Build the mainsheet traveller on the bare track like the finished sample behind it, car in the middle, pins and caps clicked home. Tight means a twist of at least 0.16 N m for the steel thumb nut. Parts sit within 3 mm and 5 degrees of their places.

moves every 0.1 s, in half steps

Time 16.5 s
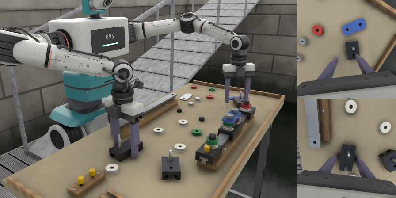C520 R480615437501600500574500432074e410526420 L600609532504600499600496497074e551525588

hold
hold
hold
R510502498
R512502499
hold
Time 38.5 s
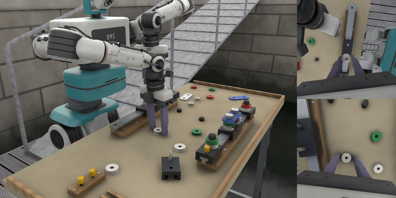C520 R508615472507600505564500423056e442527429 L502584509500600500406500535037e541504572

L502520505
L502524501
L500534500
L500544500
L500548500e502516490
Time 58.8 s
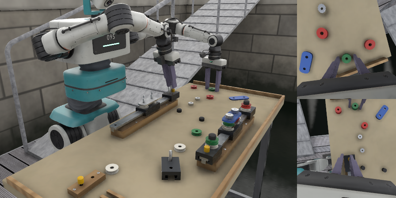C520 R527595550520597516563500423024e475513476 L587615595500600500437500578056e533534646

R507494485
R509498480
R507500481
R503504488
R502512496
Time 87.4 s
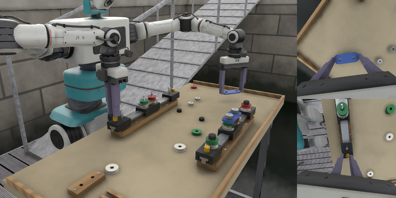C520 R467594464500600500564500423024e406520421 L598605553501600500404501471099e550526609

R488500516 L402474450501482503500e491470514
R490506511 L402474450501482503500e494474504
R496514505 L403476448499482502500e495476496
R499522502 L403476448499480502500
R500526500 L403474448499480502500
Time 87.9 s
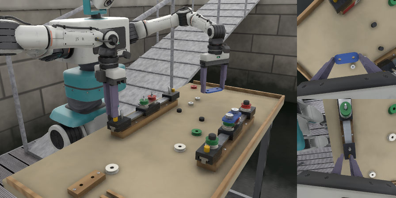C520 R466596466501600499563499423024e407520421 L571598540501600500411501454099e548519611

R499532502 L403476448499482502500
R497532501 L404478449501482503500
R499530502e503506499 L405476447501482503500e497470459
L406476446499482502500e494466455
R500524500 L405476447499482502500e492468450
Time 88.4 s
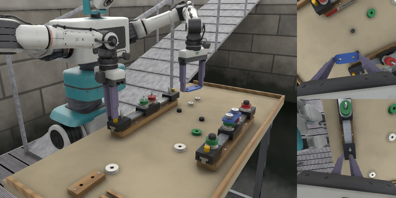C520 R466596466502600498563497423024e407520421 L544591526501600500420501440099e547511601

R500510500 L405476447501480503500e490470445
R500500500 L405476447501480503500e486468439
R500494500 L405474447499482502500e481466436
R504492495 L403474448499482502500e477466434
R510496487 L402476450499482502500e473468430
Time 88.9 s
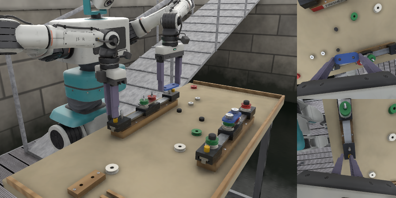C520 R467595466500600500564500423024e407520421 L518584512500600500432500427099e543502584

R513500482 L408482451499482502500
R511500485 L417492455499484502500
R507504490 L435498465499488502500
R503512497 L455500477498492499500
R502518501 L475500488498494499500
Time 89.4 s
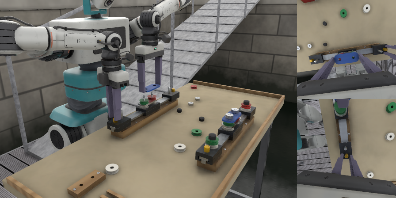C520 R469597463500600500564500423024e407521421 L500582503501600500441500419099e535497568

R500516500 L491500496499498502500
R500510500
hold
R500502500
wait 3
R500500500500500500476
hold
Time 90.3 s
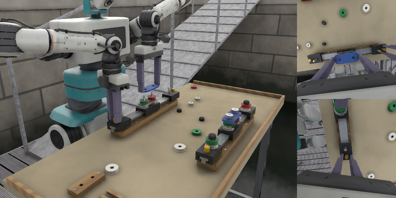C520 R469599463500600500564500423024e407522421 L500582503500600500441500419099e535497567

hold
hold
hold
hold
R500498500 L497504501
R500496500 L494508504
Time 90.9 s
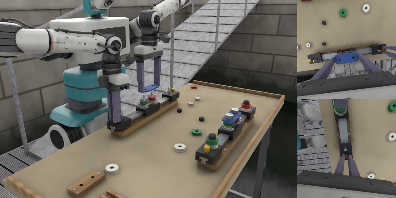C520 R469599463500600500564500423014e407522421 L500583503500600500441500419099e535497567

R500494500 L491514505
L493516506
L496520505e496500494
L499522502
L500524500
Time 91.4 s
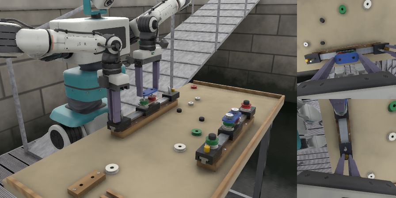C520 R469599463500600500564500423014e407522421 L498587504500600500441500419099e535498566

L500526500
L499522502
L499516502
L500510500
hold
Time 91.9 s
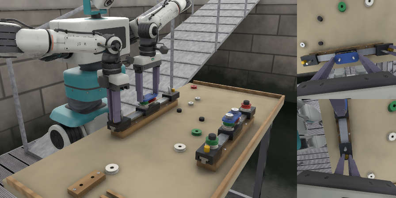C520 R469599463500600500564500423014e407522421 L498592504500600500441500419099e536500565

hold
hold
R500494500500500500540 L500500500500500500513
R500494500500500500540
R500494500500500500540
R500496500500500500529
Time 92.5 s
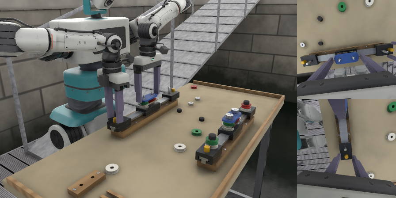C520 R469598463500600500564500423055e407521421 L498593504500600500441500419112e535500564

hold
hold
R498494499 L499492502
R498478495 L501476503
R500468485500498500500 L508464506500498500500
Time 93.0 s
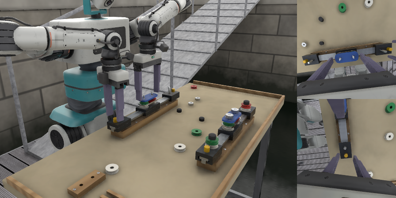C520 R469596462500600500564500423056e406521421 L498590504500600500441500419112e535500565

R501470470500496500500 L516460512500494500500
R504486444500492500500 L533466524500490500500
R506506417500488500500 L553480538500484500500e515490558
R506524401499486502500 L570498548500480500500
R506534397499484502500 L577512553500478500500
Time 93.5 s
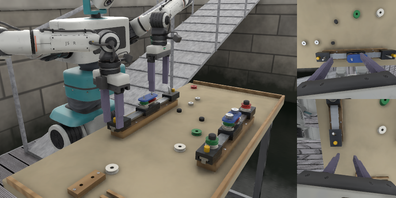C520 R470595442500600501571501430056e399524421 L512584513500600499453499412112e539497579

R505540399498484499500e478520499 L580522557501476498500
R506540397498484499500e489512499 L578528556503476499500
R506536401498486499500 L576534555503476499500
R505534412498488499500 L577540553500478500500
R503528431498490499500 L573546551500478500500e509526557
